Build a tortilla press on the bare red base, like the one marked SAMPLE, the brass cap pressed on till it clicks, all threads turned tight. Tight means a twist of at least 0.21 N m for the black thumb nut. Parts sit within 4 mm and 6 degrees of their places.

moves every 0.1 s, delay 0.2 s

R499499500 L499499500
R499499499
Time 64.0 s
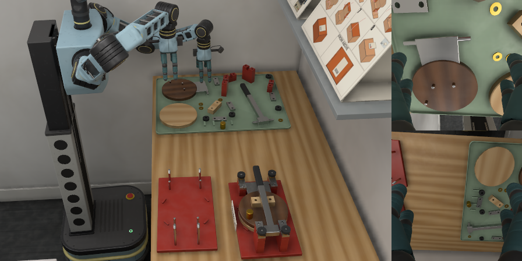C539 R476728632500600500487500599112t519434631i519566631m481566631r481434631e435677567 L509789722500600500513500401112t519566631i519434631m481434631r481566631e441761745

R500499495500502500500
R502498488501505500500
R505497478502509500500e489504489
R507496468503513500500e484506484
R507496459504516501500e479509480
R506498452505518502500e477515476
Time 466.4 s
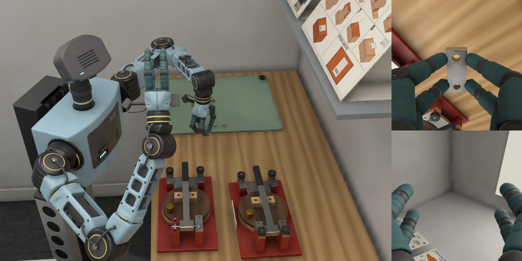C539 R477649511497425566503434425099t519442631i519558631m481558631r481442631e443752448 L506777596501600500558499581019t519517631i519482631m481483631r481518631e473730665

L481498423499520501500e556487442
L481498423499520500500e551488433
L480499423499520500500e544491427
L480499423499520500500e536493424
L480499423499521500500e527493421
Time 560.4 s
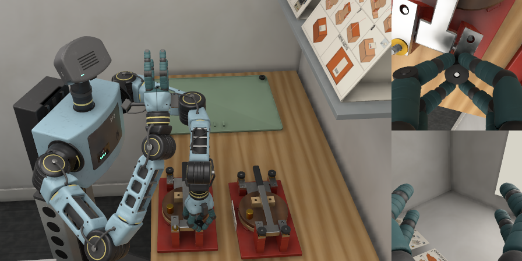C539 R477649510497424565503435424099t519442631i519558631m481558631r481442631e442752447 L504789496500600500598500521004t519510631i519490631m481491630r481510631e497732572

L499500501500572500500
L499499501500573500500i500499500r500501500
L499499502500573500500t500502500i500498500m500497500r500502500
Re500500499 L499499502500565500500t499505501i500496501m500495501r500504501e500500500
Re502502502 L499499502499523500500t499506500i500495500m500493501r500505500
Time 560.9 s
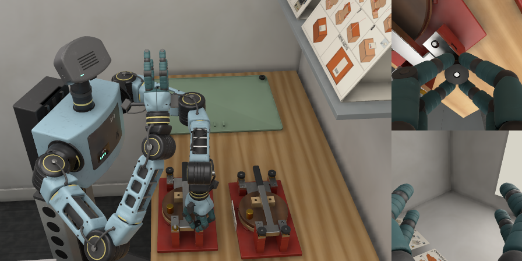C539 R477649510497425565503434425099t519442631i519558631m481558631r481442631e443752447 L504789496500600500563501422005t519510631i519489631m481491630r481511631e497733572

L500499501499477500500t500505500m500494501
L500499501500444500500t500504500i500497500r500503500
L500500501500431500500t500501500e499499498
L499500501500428499500
L499499502500428499500
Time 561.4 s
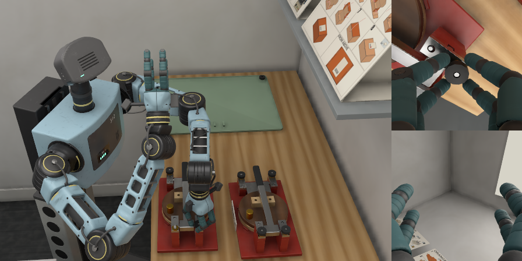C539 R477649510497424565503434425099t519442631i519558631m481558631r481442631e443752447 L504789496499600500580500440017t519517631i519484631m481484631r481516631e497733572

L499499502500428500500e500500499
L499499502500427500500
Re500500500 L499500501500427500500e499498499
L499500501500427500500
L500499501500428500500
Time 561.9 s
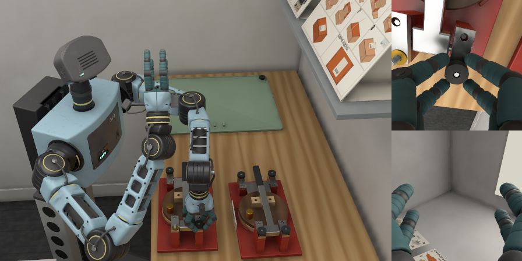C539 R477649510497424565503434425099t519442631i519558631m481558631r481442631e443752447 L504789496500600500589500545017t518517631i519484631m481484631r481516631e497732572

L500499502500428500500e499498498
L499499502500428500500
L499499502499427500500
L499499501499427500500
L499500501499427500500e500498499
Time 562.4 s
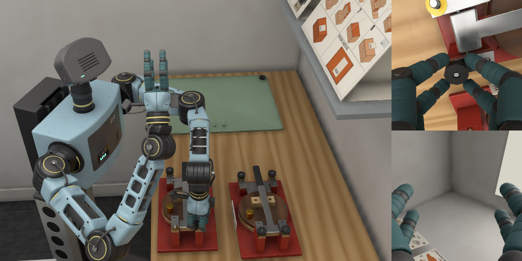C539 R477649510497425565503434425099t519442631i519558631m481558631r481442631e443752447 L504789496500600500500500600017t518516631i519484631m481484631r481516631e497731572

L499500501500428500500
L499499502500428500500
L499500502500428500500e499497498
L500499502500427500500
L500499502500427500500
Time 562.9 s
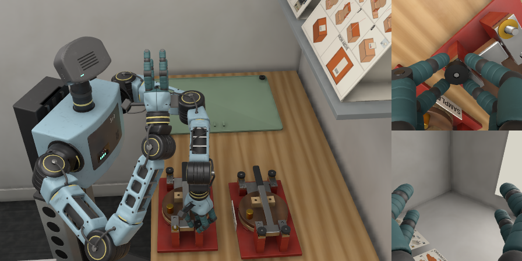C539 R477649510497424565503434425099t519442631i519558631m481558631r481442631e443752447 L504789496500600500410500544017t518516631i519484631m481484631r481516631e497731572

L499499501500427500500
L499499501500428499500
L499499501500428499500t500495500i500504500m500505500r500495500e499496499
L499499502500428500500
L499500502500432500500t500495500i500504500m500505500
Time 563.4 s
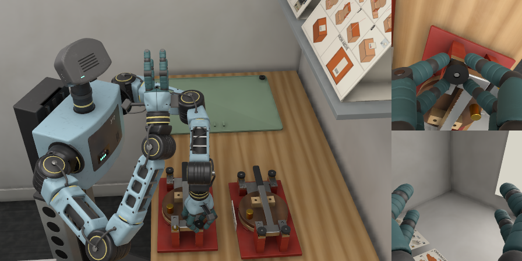C539 R477649510497424565503434425099t519442631i519558631m481558631r481442631e443752447 L504789496500600500420500439015t518515631i519485631m481484631r481515631e497730572

L499500502500452500500t500497499i500504499m500505498r500496498
Lt500494497i500510496m500510496r500490496
L499499502500492500500t500493497m500510496
L499499502i500509496m500510496r500491496
Lt500497499i500505498m500505498r500495498
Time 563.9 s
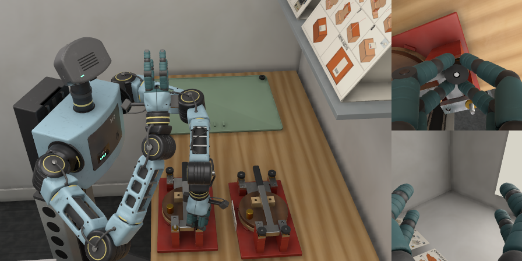C539 R477649510497424565503434425099t519442631i519558631m481558631r481442631e443752447 L504789496499600500473500404002t519509630i519491630m481492630r481508629e497729572

L499499501500504499500i500504499m500503499r500496499
L499499501499525499500t500498500
L499499501499548500500i500503499r500496499e500501500
L499499502500564500500m500503499
L500499501500570500500r500497499
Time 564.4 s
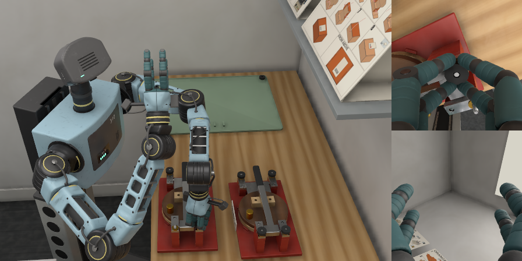C539 R477649510497424565503434425099t519442631i519558631m481558631r481442631e443752447 L504789496500600500449500414002t519509630i519491630m481493630r481508630e497730572

L499500501500572500500t500499499i500503499m500502499r500498499e499501498
L499499501500573500500t499500500i500502500m500501500
L499499501500573500500i500501500m500500501r500499500
L499499501500573500500t500501500
L499500502500572500500r500500501e500501499
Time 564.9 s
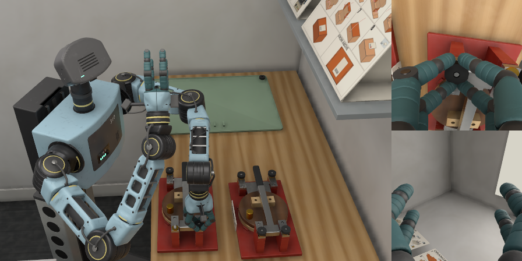C539 R477649510497425565503434425099t519442631i519558631m481558631r481442631e443752447 L504789496500600500400500505003t519509630i519490631m481492630r481508630e497730572

L499500501500572500500i500501500m500499500
L499500501500572500500t500500501
L499500501500573500500i500501500
L499500501500573500500i500500499e500502500
L499500501500573500500
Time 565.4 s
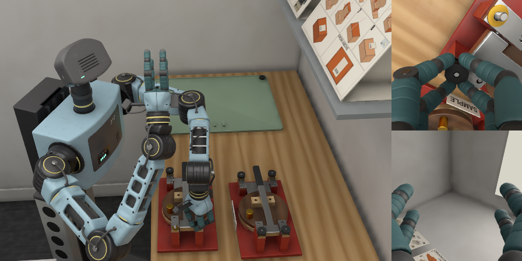C539 R477649510497424565503434425099t519442631i519558631m481558631r481442631e443752447 L504789496500600500459500591003t519509631i519490631m481492630r481509631e497732572

L499500501500572500500i500500499r500501500
L499500501500572500500i500500501e499501498
L499500501500572500500t499501500i500500501
L499500502500573500500
L499500502500573500500e500502499
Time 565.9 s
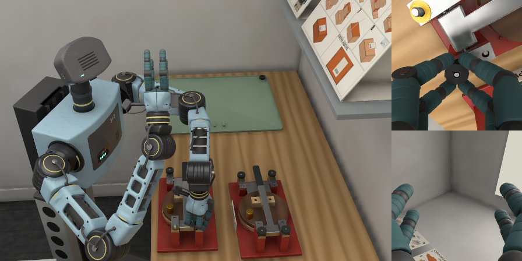C539 R477649510497425565503434425099t519442631i519558631m481558631r481442631e443752447 L504789496500600500563500577004t519509631i519489631m481492630r481510631e497732572

L499500502500573500500
L499500502500572500500
Re500500499 L499500502500572499500e499500498
L499500502500573499500
L499499501500573500500m500498501
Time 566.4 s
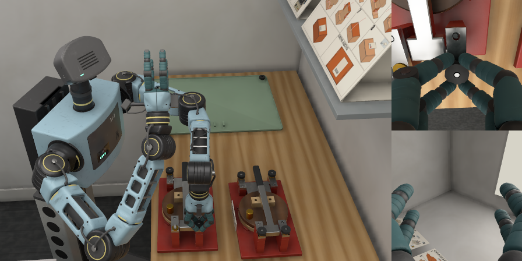C539 R477649510497424565503434425099t519442631i519558631m481558631r481442631e443752447 L504789496500600500598500478004t519510631i519489631m481492630r481510631e497733572

L499499501500573500500t500502501i500499500m500496501r500501500e499501499
L499499502500565500500t500505501i500497500m500493502r500504500
L500500502500524500500t499506500i500496499m500490501r500505499
L500500502500478500500t499505500i500497499m500492501r500505500e499499501
L500500501500445500500t500514500i500487500m500485500r500514500
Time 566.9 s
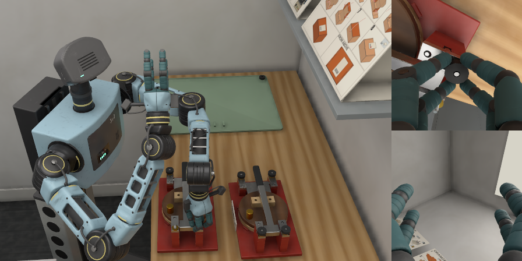C539 R477649510497424565503434425099t519442631i519558631m481558631r481442631e443752447 L504789496500600500540500408012t519513631i519486631m481488631r481513631e497733572

L499499501500432499500t500512500r500512500
L499499501500429500500i500491500e500500500
L499499502500429500500
L499499502500429500500
Re501500500 L499500502500429500500e500498500
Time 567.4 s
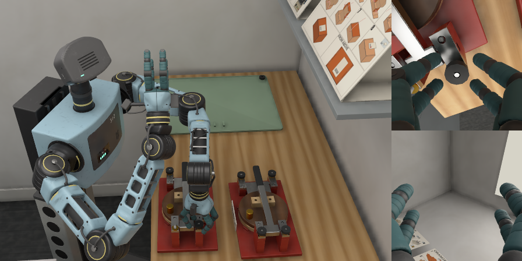C539 R477649510497424565503435425099t519442631i519558631m481558631r481442631e442752447 L504789496500600500598500479037t518527631i519474631m481474631r481526631e497732572

L501500500499428499500
L503499499498428498500
L505499499497429498500
L506499501497429497500e500497499
L506499504498429497500e500496499
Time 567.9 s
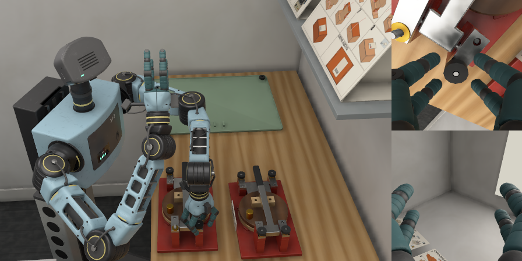C539 R477649510497424565503434425099t519442631i519558631m481558631r481442631e443752446 L505789495502600499564500577038t518527631i519473631m481473631r481527631e497732572

L505499506499428496500e499496498
L504499509500429496500e499497498
L502499511501429497500e499498499
L499498511501429498500e499499498
Re502502503 L495499509500428499500e498499498
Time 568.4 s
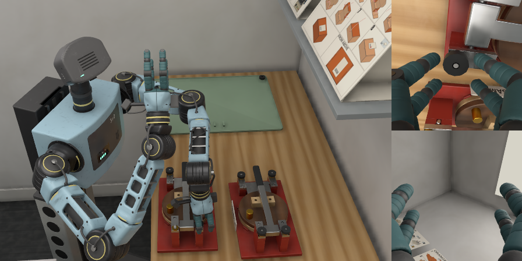C539 R477649510497424565503434425099t519442631i519558631m481558631r481442631e443752446 L507789497507600503461500592038t518527631i519473631m481473631r481527631e497730572

L492499507500428499500e499501499
L490499506500429500500e499500498
L489499504500429500500
L489500502500433500500t500495500i500505500m500505500r500495500
L492499501500453500500
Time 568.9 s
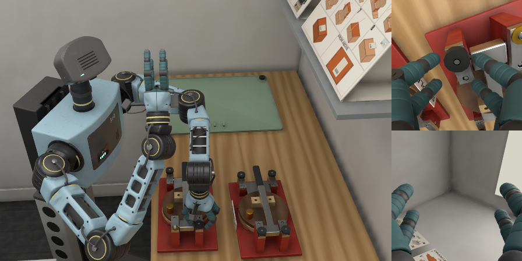C539 R477650510496425566503434425099t519442631i519558631m481558631r481442631e443752447 L504789500501600508400500508038t518527631i519473631m481473631r481527631e497730572

L495500501500476500500t500495500i500505500m500505500
Lt500495500i500505500m500505500r500495500
Lt500495500i500502500m500505500
Lt500500499i500501500m500505500r500496500
Lt500501499m500505500r500496500
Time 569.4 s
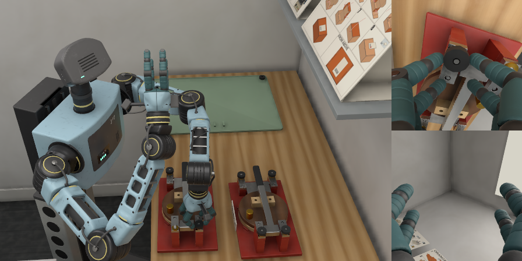C539 R477649510497424565503434425099t519442631i519558631m481558631r481442631e443752447 L502789500497600508406500467027t518521632i519478632m481480631r481520631e497731572

Lt500501500i500501499m500505500r500496500
Lm500505500r500496500
Lm500505500r500496500
Lm500505500r500496500
Lm500505500r500496500
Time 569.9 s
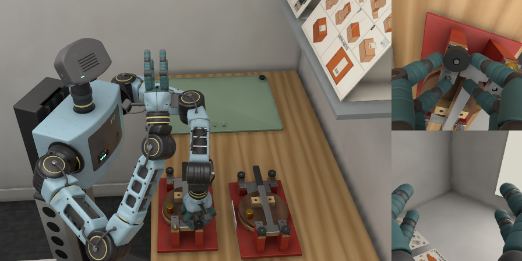C539 R477649510497424565503434425099t519442631i519558631m481558631r481442631e443752447 L502789500497600508406500467029t518522631i519477631m481487631r481515631e497731572

Lm500505500r500496500
Li500501500m500505500r500496500
Lm500504500r500496500
Lm500503500r500496500
Lr500495500
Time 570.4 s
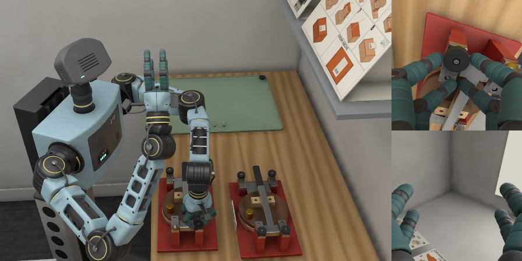C539 R477649510497424565503434425099t519442631i519558631m481558631r481442631e443752447 L502789500497600508406500467029t518522631i519477631m481494631r481509631e497731572

Lt500495498i500507498m500507497r500494497
Lt500486495i500520493m500520489r500482490
Lt500478491i500532485m500530479r500472481
L500499502500503500500t500477490i500534483m500532477r500470479
L503499502500521500500r500470479
L506499502500538500500
L505499502500534500500t500481492i500530485m500528480r500473482
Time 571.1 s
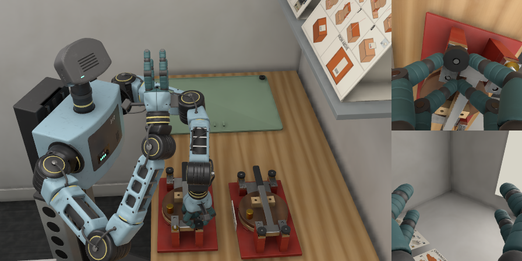C539 R477649510497425565503434425099t519442631i519558631m481558631r481442631e443752447 L503789500498600509403500474023t518519630i519480631m481496631r481506630e497731572

L502498502500519500500t500482493i500528487m500527482r500474484
Lt499480492i500531485m500530479r500471481
Lt499479491i500532483m500531477r500470479
hold
hold
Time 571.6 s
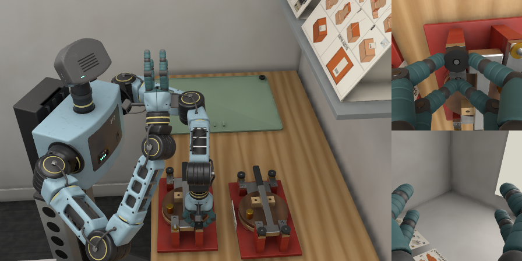C539 R477649510497424565503434425099t519442631i519558631m481558631r481442631e443752447 L504789500500600509400500503022t519518630i519481630m481496631r481506630e497731572

L500499502499501500500
L501499501499512500500e500497500
L504499501499531500500
L506499499500548500500
L507499498500557500500
L506499497500549500500e499499500
L503499499500530500500
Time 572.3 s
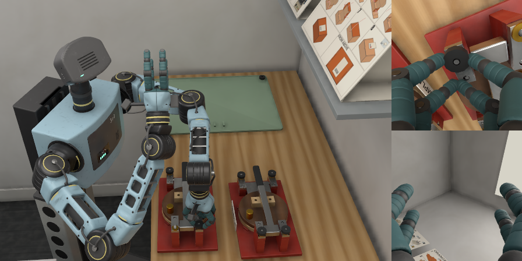C539 R477649510497424565503434425099t519442631i519558631m481558631r481442631e443752447 L506789500504600508413500549022t519518630i519481630m481496631r481506630e497731572

hold
hold
hold
hold
L501499500499513500500
L502499499499523500500
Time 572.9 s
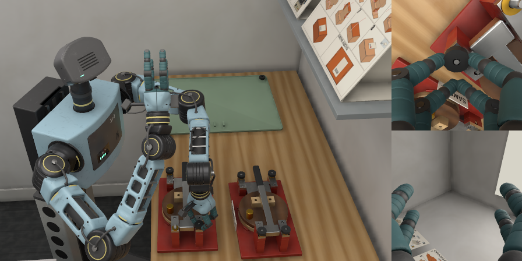C539 R477649510497424565503434425099t519442631i519558631m481558631r481442631e443752447 L507789499506600507428500569022t520518630i519481630m481496631r481506630e497730572

L501499499500521500500
L500499500500512500500i501532482
Li501532482
Li501532482
Li502532482
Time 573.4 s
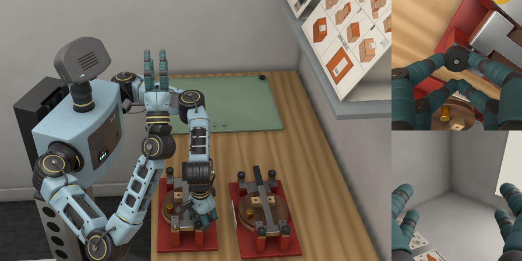C539 R477649510497424565503434425099t519442631i519558631m481558631r481442631e443752447 L508789498507600505443500582022t520518630i519481630m481496631r481506630e497730572

L499499501500500500500i502532482
L499499502500492500500i502532482
L498499503500484500500t499484494i502525488m500524484r500477485
L498499503500486500500t500494498i501509497m500509496r500492496
Lt500501500i500499500m500499500r500501500
Lt500503500i500497500m500497500r500503500
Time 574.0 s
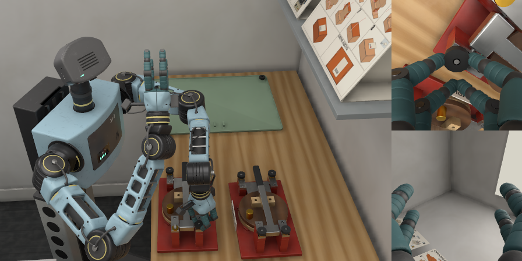C539 R477649510497424565503434425099t519442631i519558631m481558631r481442631e443752447 L507789499506600506434500575022t519519630i519481630m481496631r481506630e497731572

Lt500505500i500495500m500495500r500504500
Lt500511500i500489500m500480500r500517500
Li500492500r500517500
Lt499502501i500498500m500485500
L499499502r500507500
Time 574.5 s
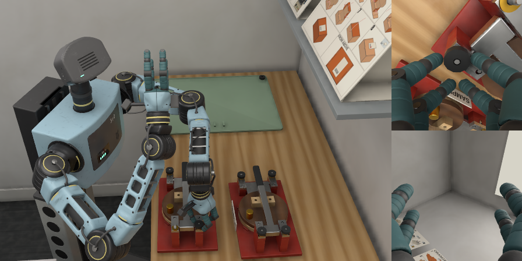C539 R477649510497424565503434425099t519442631i519558631m481558631r481442631e443752447 L507789499506600506431500573039t520528630i519473631m481484631r481517631e497731572

L499498502
L499496504t500495500i500504500m500506500r500496500
L500492514t500495500i500504500m500506500
L501489529t500495500i500504500e513491527
L502490549t500495500i500504500m500506500r500496500e520491548
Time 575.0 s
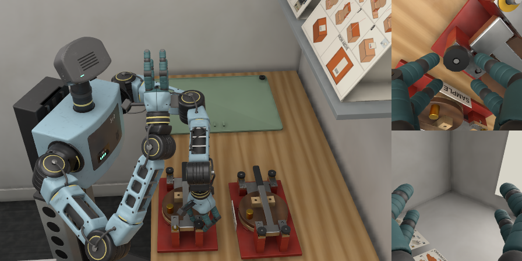C539 R477649510497424565503434425099t519442631i519558631m481558631r481442631e443752447 L507788499506600506432500573036t519526631i519474631m481477631r481524631e498730573

L502495567t500495500i500501500m500506500r500496500e521491561
L502498576501500500500t500495500m500506500r500496500e517494570
L502500579t500495500m500506500r500496500
L502499579t500495500m500506500r500496501
L502499579502499500500t500495500r500496501
